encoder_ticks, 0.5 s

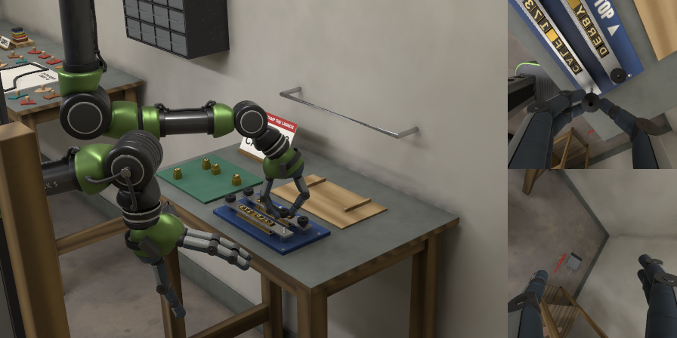R joints 2 -31 134 0 -102 0, 361 -231 229, 67 -2 -74, 74 -2 67, 126, tips 0 -75 146, 12 74 147, -12 74 147. L joints 15 -11 98 10 -48 164, 449 304 84, 0 0 -100, 100 5 0, 17, tips 0 17 145, 12 -17 146, -12 -17 146. Torso joints 825. Base. Camera 548 -1250 888, -10 91 -41, 100 9 -4
2073,1700,3578,2048,892,2044,126,0,-75,146,12,74,147,-12,74,147,2217,1928,3158,2163,1500,3916,17,0,17,145,12,-17,146,-12,-17,146,825,0,0,2048

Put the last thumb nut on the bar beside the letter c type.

2073,1700,3578,2048,892,2044,126,0,-75,146,12,74,147,-12,74,147,2217,1932,3127,2167,1527,3910,3,0,10,143,12,-11,144,-12,-12,144,825,0,0,2048
